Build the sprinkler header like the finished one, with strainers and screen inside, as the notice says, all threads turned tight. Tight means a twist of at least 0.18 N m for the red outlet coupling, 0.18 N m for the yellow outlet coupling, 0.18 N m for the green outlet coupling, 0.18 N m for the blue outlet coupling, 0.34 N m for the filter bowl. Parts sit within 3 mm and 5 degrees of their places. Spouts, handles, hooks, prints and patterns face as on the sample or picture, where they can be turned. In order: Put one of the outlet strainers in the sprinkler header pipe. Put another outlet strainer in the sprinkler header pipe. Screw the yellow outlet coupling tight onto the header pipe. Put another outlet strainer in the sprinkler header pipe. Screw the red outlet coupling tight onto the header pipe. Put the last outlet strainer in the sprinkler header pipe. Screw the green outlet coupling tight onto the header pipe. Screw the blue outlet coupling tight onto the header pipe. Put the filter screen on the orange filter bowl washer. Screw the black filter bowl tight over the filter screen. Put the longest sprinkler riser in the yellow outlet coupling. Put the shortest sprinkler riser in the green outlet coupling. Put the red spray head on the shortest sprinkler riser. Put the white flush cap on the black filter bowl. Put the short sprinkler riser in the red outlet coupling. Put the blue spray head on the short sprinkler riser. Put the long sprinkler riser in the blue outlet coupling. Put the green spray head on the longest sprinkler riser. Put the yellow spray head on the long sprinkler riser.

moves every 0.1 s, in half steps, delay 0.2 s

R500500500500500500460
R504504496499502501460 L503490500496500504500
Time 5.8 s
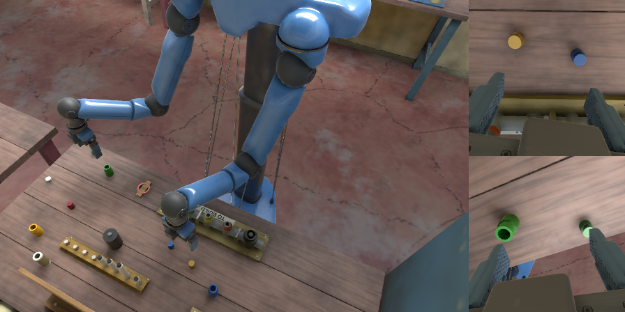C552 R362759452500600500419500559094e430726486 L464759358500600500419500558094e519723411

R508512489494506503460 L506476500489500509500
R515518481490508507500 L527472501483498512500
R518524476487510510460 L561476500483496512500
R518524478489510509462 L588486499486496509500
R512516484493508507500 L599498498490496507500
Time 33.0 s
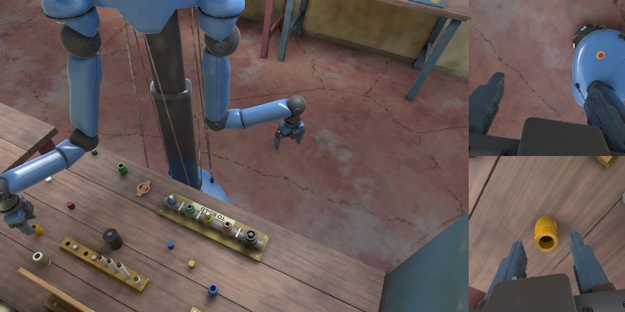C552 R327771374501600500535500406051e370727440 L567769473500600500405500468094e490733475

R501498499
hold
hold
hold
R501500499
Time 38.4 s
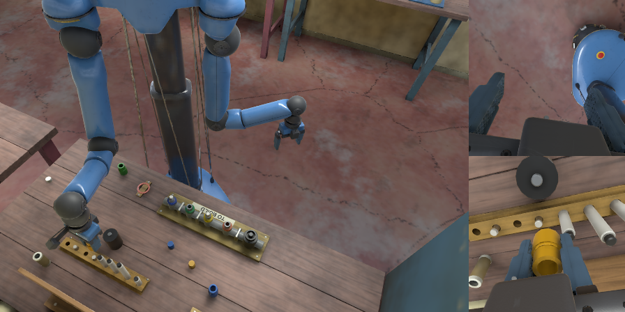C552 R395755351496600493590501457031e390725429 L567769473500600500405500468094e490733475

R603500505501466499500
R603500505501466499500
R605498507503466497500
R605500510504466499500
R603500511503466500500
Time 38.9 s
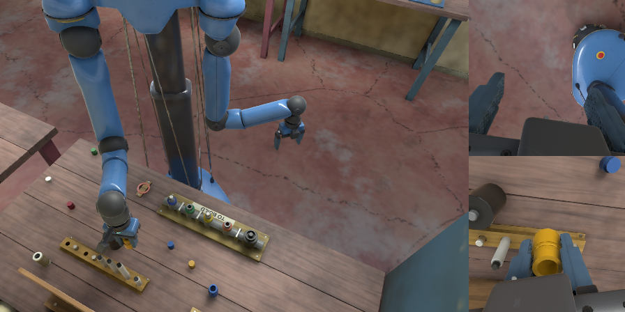C552 R428755353499600495600500493031e403722427 L567769473500600500405500468094e490733475

R601500517503466500500
R599500524501466499500
R597502532501466499500
R591504544503468500500
R587506554503470500500
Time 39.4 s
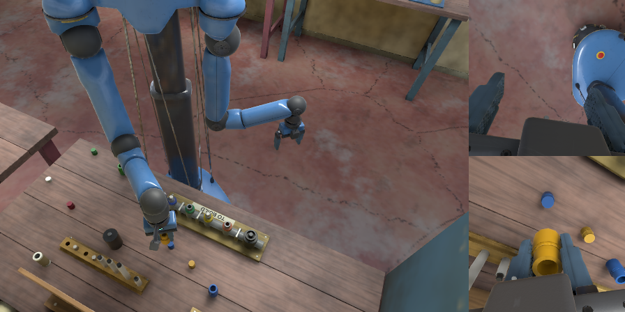C552 R453755357500600497597500523031e413719425 L567769473500600500405500468094e490733475

R583508561501472499500
R576508568500474500500
R568508577501476501500
R556508571503480500500
R540506553503484500500
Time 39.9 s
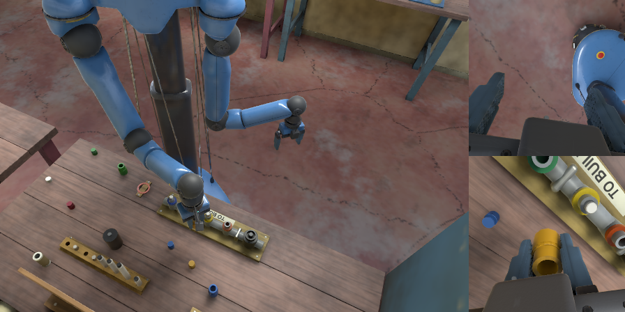C552 R476758374500600499587501549031e422718430 L567769473500600500405500468094e490733475

R525504532
R509502511500498500500
R501500501
hold
hold
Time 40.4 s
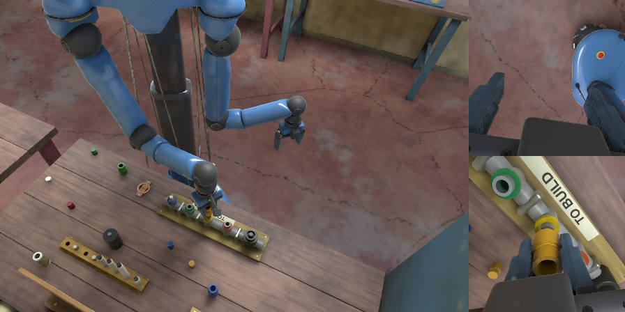C552 R484759384499600500582501557031e426718435 L567769473500600500405500468094e490733475

R500512500
R500526500
R499526501
R500518500
R500516500
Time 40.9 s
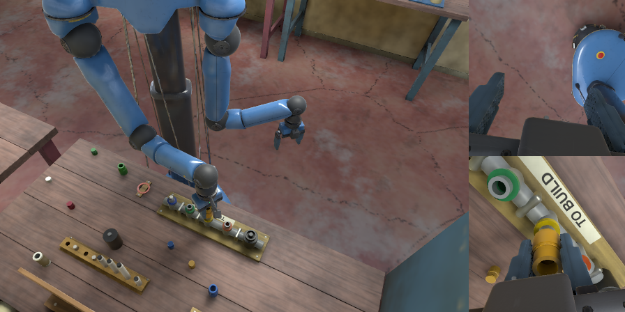C552 R484763384499600500582501557031e426719436 L567769473500600500405500468094e490733475

R500516500
R499510501
hold
hold
R500504500500542500500
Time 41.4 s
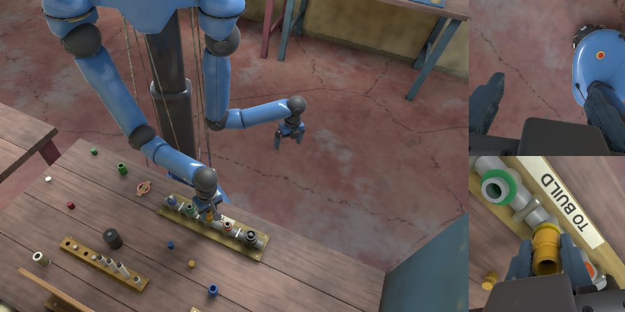C552 R484766384500600500582500557031e425719436 L567769473500600500405500468094e490733475

R500504500500586500500
R500502500499600499500
R500502500500602500500
R500502500500602500500
R500502500499602499500
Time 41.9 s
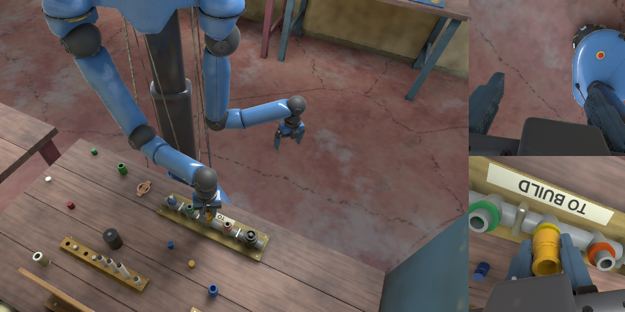C552 R484766384500600500600500490031e425719436 L567769473500600500405500468094e490733475

R500502500500604500500
R500502500500604500500
R501502499499602499500
R501502499500602500500
R501502499500602500500
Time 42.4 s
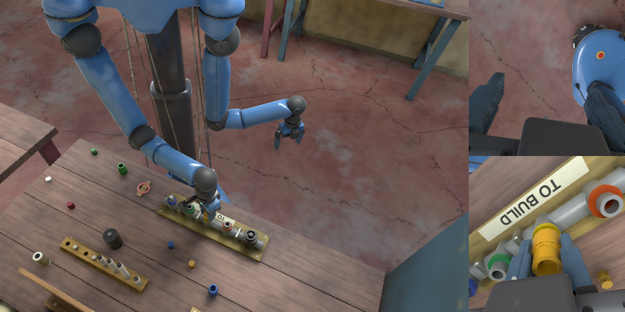C552 R484766384500600500548500412031e425719436 L567769473500600500405500468094e490733475

R501502499499602499500
R501502499500604500500
R500502497500604500500
R500502497500602500500
R500502497500602500500
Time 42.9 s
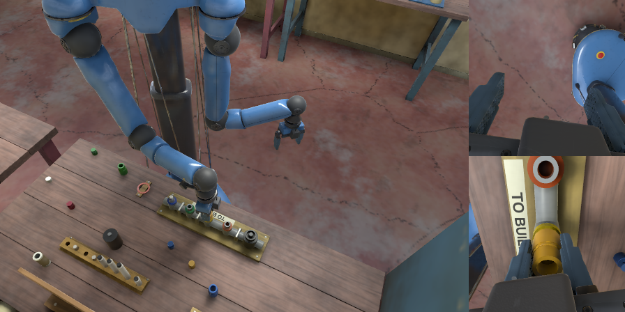C552 R484766385500600500463500407031e425719436 L567769473500600500405500468094e490733475

R500500497500604500500
R500500497500604500500
R500500497500602500500
R500500497500602500500
R500500497500602500500
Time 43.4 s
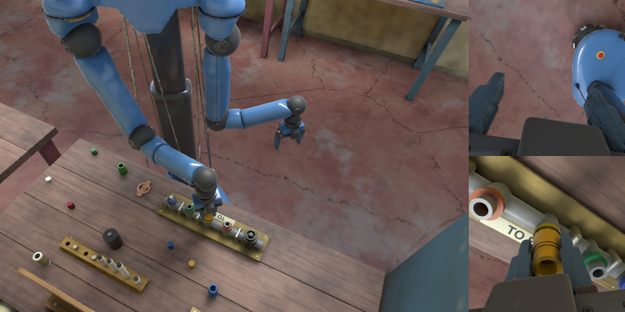C552 R484766385500600500402500479031e425719436 L567769473500600500405500468094e490733475

R500500497500602500500
R499500499500604500500
R499500499500604500500
R499500499500602500500
R499500499500602500500
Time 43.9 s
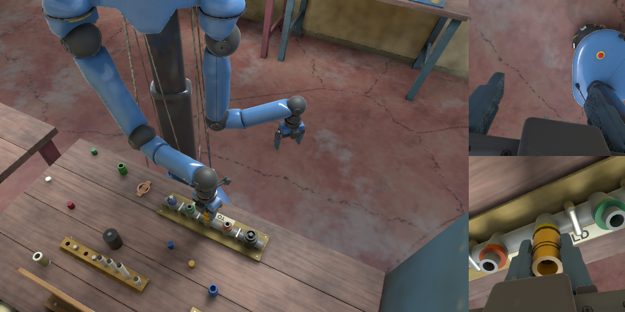C552 R485766385500600500428500569031e425719436 L567769473500600500405500468094e490733475

R499500499500602500500
R499500499500602500500
R499498499500602500500
R499498499500594500500
R499498499500558500500
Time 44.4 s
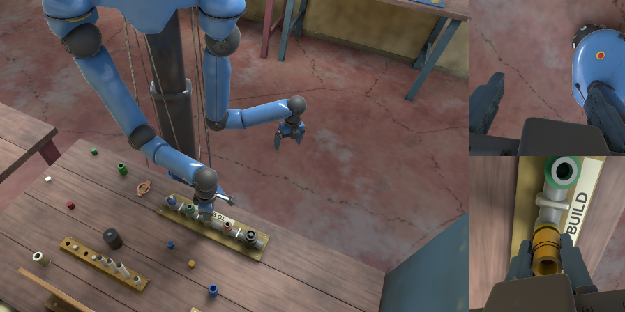C552 R485766384500600500517500599031e425719436 L567769473500600500405500468094e490733475

hold
hold
R500498500500500500500
hold
R500498500500500500512
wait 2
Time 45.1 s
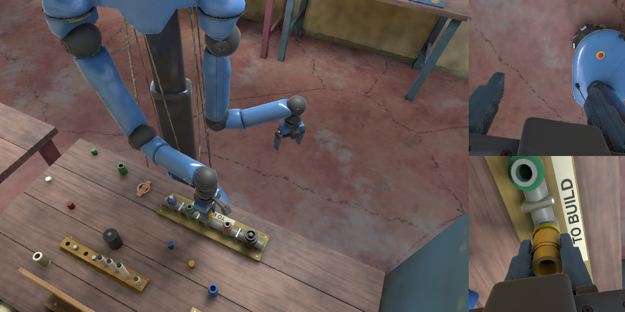C552 R485766384500600500551500586031e425719436 L567769473500600500405500468094e490733475

hold
hold
hold
R499500501500492500500
R499500501500456500500
R499500499500418500500
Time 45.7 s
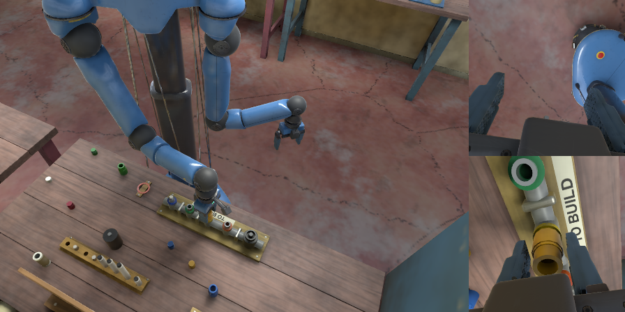C552 R485766384500600500551500586043e425719436 L567769473500600500405500468094e490733475

R499500499500400500500
R500500500500398500500
R500500500500398500500
R500500500500398500500
R500500500500398500500
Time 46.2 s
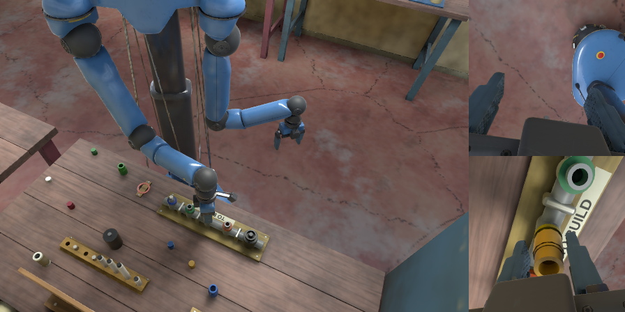C552 R484766384500600500471500596043e425719436 L567769473500600500405500468094e490733475

R500500500500398500500
R500500500500398500500
R499498501500398500500
R499498501500398500500
R500500500500398500500
